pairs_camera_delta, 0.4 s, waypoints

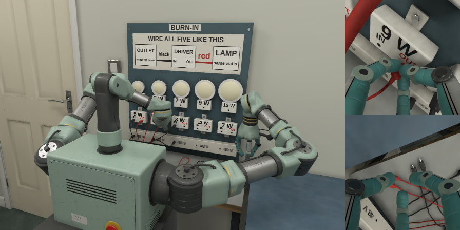R 318 170 1048, 3 92 38, -95 14 -26, 24, tips 0 -20 147, 17 10 147, -17 10 147. L -54 43 1302, -4 29 96, 60 -76 26, 2, tips 0 3 141, 11 -4 146, -12 -5 145. Base. Camera 583, 2 -96 -28

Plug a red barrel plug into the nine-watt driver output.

R: position x=+0 y=+0 z=+1 rotation rx=+0.2 ry=+0.1 rz=+0.4 grip=+1 thumb thumb_x=+0 thumb_y=+0 thumb_z=+0 index index_x=+0 index_y=+1 index_z=+0 middle middle_x=+0 middle_y=+1 middle_z=+0 | L: position x=+0 y=+0 z=+5 rotation rx=+0.9 ry=+0.3 rz=-0.4 grip=+8 thumb thumb_x=+0 thumb_y=-9 thumb_z=-5 index index_x=-24 index_y=+12 index_z=-17 middle middle_x=+23 middle_y=+12 middle_z=-16 | base forward=+1 left=+0 turn_left=-0.1
